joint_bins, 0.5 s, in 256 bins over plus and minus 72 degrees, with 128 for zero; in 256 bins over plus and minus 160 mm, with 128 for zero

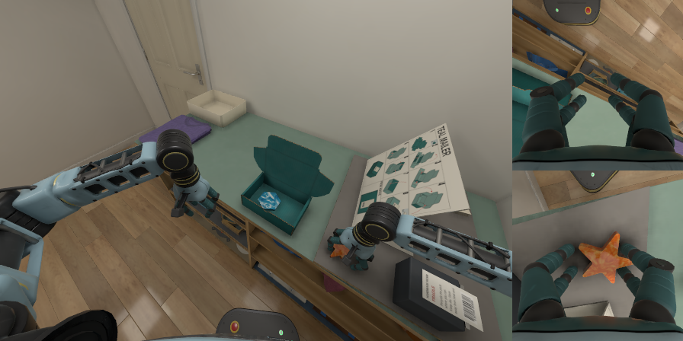R joints 44 72 -73 126 63 -77 6, 344 -262 26, 0 0 -100, 65 76 0, 62, tips 19 -39 131, 19 39 131, -19 38 131, -19 -39 131. L joints 63 57 -63 126 80 -101 -25, 382 196 170, 0 0 -100, 0 100 0, 34, tips 19 25 131, 19 -25 131, -19 -25 131, -19 25 131. Torso joints 765. Base. Camera 132 7 615, 68 6 -73, 9 -100 0

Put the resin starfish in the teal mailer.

128 128 128 128 128 128 128 89 128 139 128 128 117 128 128 118 128 128 138 128 128 128 128 128 128 128 128 77 128 128 128 128 128 128 128 128 128 128 128 128 128 128 128 128
